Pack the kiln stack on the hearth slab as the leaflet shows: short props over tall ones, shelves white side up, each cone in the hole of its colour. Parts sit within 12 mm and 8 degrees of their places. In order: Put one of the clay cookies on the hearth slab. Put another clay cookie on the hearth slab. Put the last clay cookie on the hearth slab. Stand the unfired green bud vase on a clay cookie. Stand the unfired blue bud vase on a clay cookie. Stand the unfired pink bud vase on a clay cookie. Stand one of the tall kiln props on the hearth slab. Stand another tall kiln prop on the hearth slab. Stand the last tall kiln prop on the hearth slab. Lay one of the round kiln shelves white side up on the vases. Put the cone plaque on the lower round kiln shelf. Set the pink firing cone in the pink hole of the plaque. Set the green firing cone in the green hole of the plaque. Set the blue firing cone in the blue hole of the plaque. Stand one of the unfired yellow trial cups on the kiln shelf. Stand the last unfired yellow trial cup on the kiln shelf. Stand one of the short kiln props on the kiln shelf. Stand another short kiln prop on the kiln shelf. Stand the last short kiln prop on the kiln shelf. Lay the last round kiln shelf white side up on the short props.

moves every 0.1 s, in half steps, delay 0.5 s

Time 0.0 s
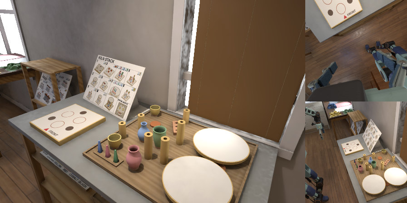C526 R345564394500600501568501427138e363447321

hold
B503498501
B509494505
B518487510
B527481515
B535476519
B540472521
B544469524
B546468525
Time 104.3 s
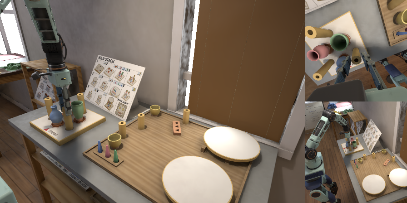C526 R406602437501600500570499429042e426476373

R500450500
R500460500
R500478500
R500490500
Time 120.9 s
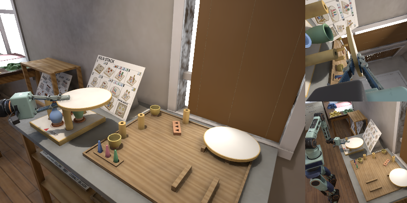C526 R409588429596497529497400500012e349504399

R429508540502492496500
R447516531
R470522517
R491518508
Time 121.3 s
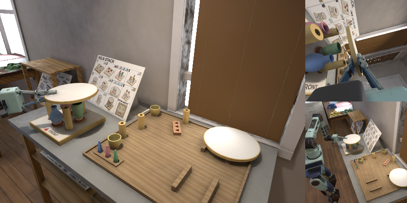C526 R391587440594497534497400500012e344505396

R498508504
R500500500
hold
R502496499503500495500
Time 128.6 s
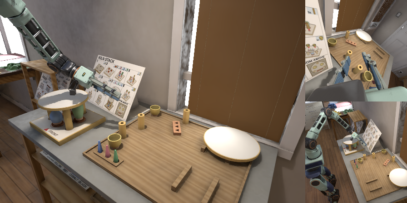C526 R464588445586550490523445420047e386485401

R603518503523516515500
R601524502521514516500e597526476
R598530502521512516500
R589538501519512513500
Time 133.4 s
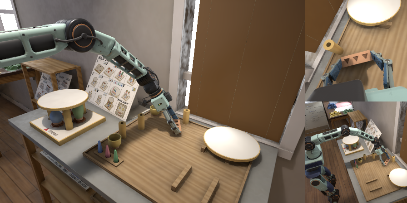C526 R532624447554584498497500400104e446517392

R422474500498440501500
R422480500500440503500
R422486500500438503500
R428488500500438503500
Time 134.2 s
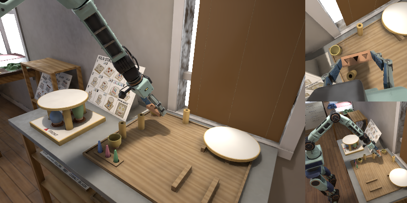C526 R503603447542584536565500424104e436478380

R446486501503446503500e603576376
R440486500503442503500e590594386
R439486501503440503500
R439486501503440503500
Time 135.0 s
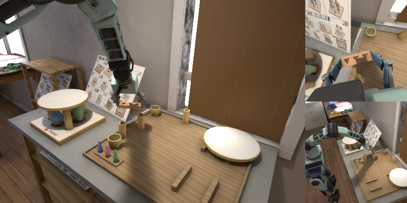C526 R475598447502584554600499498104e468487338

R435488497501438502500e507554533
R436490498500440500500e500538547
R436488498500440500500
R435488497500440500500
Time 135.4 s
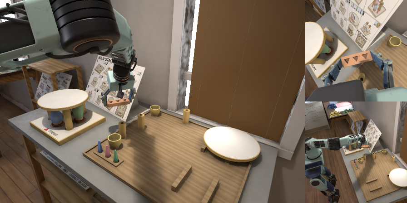C526 R462595446477584549590500544104e477506329

R434488495498440501500
R433486498498438501500
R433486498500440500500e474512579
R431486495500440500500e470510574
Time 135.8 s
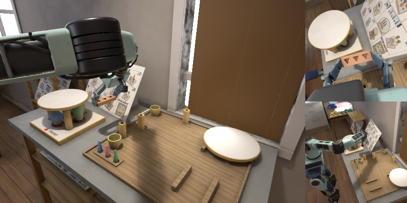C526 R448592446457584533560500580104e478517336

R428486495500440500500e464506576
R425486497500438500500
R422486497500440500500
R419486497500440500500
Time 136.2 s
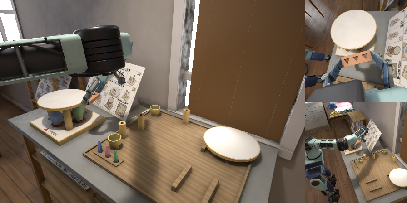C526 R433589445446584509517500599104e475520351

R415488495500440500500
R408494496500444500500
R414502496500452500500e436508564
R433514498501464502500
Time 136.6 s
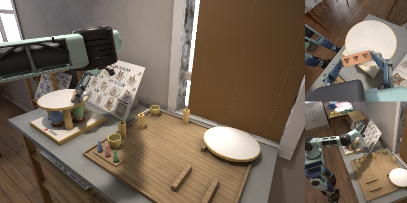C526 R417586444448584483470500595104e467522369

R460522499501476502500
R483516498
R497508500500498500500
hold
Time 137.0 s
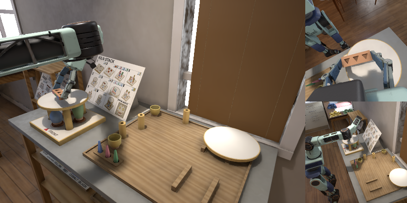C526 R398584443461584462431500572104e453520386

R500500500
hold
hold
R501510502500498500500
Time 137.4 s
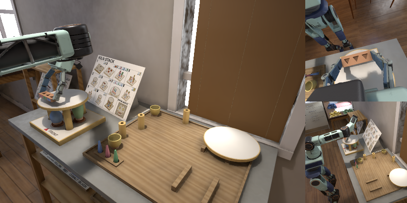C526 R388587443469584455418500557104e445523394

R503520503
R501520502
R503514500502500499500
hold
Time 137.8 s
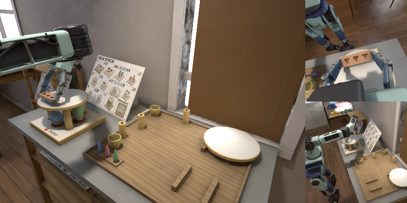C526 R388588443469584455418500557104e445523394

R500500500
hold
R500500500
R500500500500500500512
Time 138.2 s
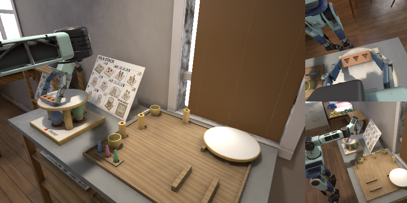C526 R388592443469584455417500556104e444525394

hold
hold
hold
R502498499
R503484497
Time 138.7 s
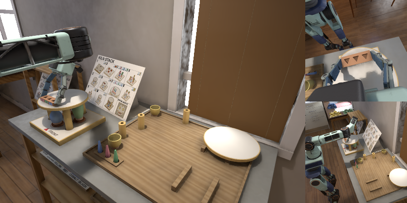C526 R388592443470584455417500556104e445525394

R505470496
R515462490500506497500
R529464481501514494500e534478469
R545470470502520493500e551480452
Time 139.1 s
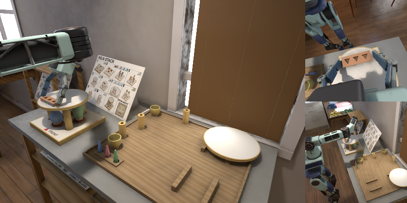C526 R388592443470584455417500556116e445525394

R561482460502528490500
R573494453501538486500
R579506448502544483500
R580516449502548480500e559474405
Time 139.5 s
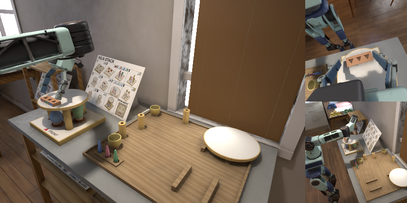C526 R391585442470585457419501559116e447521392

R580520449503552479500
R576520450502550480500
R576520450503552479500e529464406
R574522452503552479500e520466411
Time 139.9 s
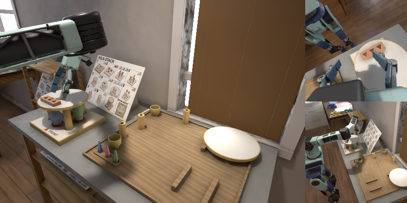C526 R405583432468589466437507577116e460515378

R575522453502552477500e512464415
R578522451502554477500e505462418
R577524449503552479500e499462420
R579526448503550479500e494464427
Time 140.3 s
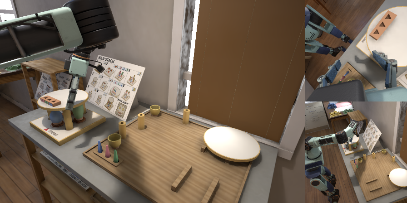C526 R422587421472594481473512595116e471507355

R577530449502548480500e493472438
R573536453502542483500e495482450
R568540457503534485500e495490460
R548540468501524489500e498498476
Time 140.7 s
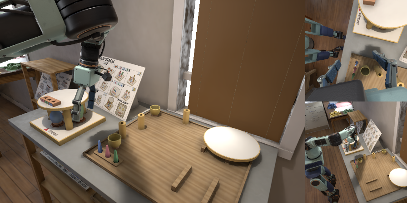C526 R439592410483598493515510598116e474500336

R527534483501514492500e502506493
R512522493501508494500e503504500
R505510496
hold
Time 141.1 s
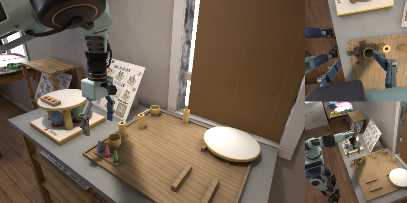C526 R456600399495600499549503587116e473494321

hold
hold
R500516500500500500460
R500536500498500501460
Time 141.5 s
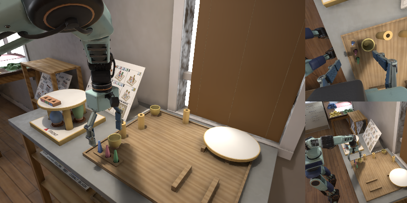C526 R461606395500600500558500582116e473494318

R498550501498500501460
R498552501500500500460
R499542498502500499460e509530508
R499532498500500500460
R497524500498500501460
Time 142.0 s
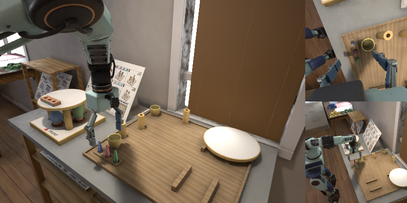C526 R461607395500600500558500582115e473495319

R500510500500500500468
hold
hold
hold
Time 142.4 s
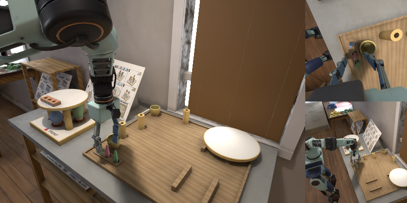C526 R461617395500600500558500582066e475501322

hold
R500498500500500500480
hold
hold
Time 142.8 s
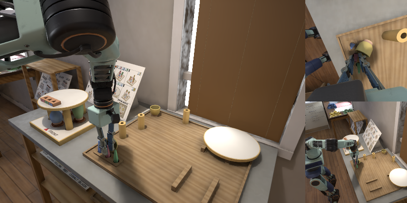C526 R461621395500600500558500582020e476503323

hold
hold
hold
R501486502
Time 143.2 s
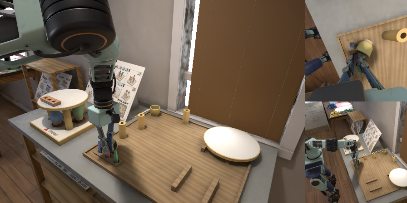C526 R461620395500600500558500582011e476503323

R500470503
R494454502
R491440505e487466490
R483426511e484462493
R473418517e482456500
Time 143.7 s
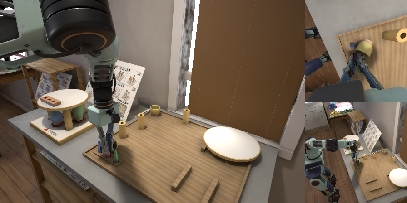C526 R461620395500600500558500582011e476503322

R462422523e480458514
R453434531e484466524
R441446539e485474538
R432454546e484476550
